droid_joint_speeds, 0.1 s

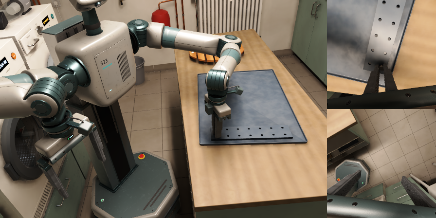R joints -4 113 17 124 -65 87 -143, 403 -452 243, 0 0 -100, 0 -100 0, 128. L joints 78 24 -81 105 -99 97 131, 562 62 32, 0 0 -100, 79 -62 0, 14. Torso joints 669. Base. Camera 901 -672 791, -51 62 -60, 82 56 -12

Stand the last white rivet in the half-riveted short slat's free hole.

[0.01, 0.00, 0.00, 0.00, 0.00, 0.00, 0.00, 0.00, 0.12, 0.03, 0.09, 0.06, 0.14, 0.11, 0.03, 1.00, 0.000, 0.000, 0.000, 0.00]
